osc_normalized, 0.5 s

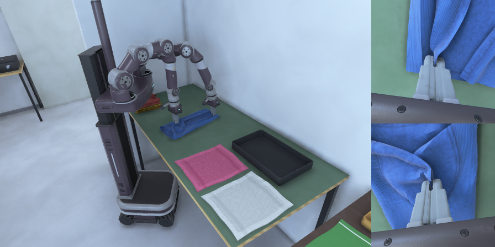R 283 34 834, -1 -1 -100, -70 72 0, 3. L 533 184 809, 8 8 -99, -70 71 0, 3. Base. Camera 543 -1292 1629, -13 85 -52, 99 10 -7

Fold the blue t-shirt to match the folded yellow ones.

[-0.013, 0.013, -0.072, 0.000, 0.000, 0.000, 1.00, -0.006, 0.002, -0.021, -0.006, -0.011, 0.000, 1.00, 0.000, 0.000, 0.000]
